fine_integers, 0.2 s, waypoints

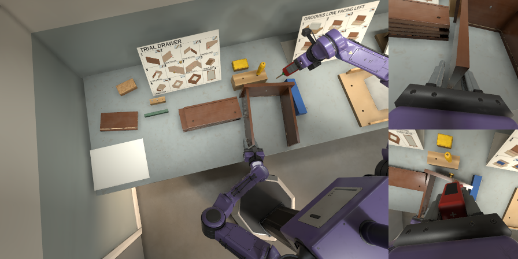R 595 -315 1178, 21 -2 -98, -7 -100 1, 46. L 466 -44 864, 70 -48 -54, -57 -82 0, 40. Base. Camera 465 314 2008, 20 -14 -97, -61 -80 -1
59518,-31547,117803,31071,-1123,3339,4619,46622,-4380,86424,24156,-7487,13265,4003,0,0,0

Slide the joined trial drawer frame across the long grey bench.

59446,-31512,117949,31055,-1121,3362,3626,44598,-2969,88945,24121,-7533,13249,4003,-1,0,-3
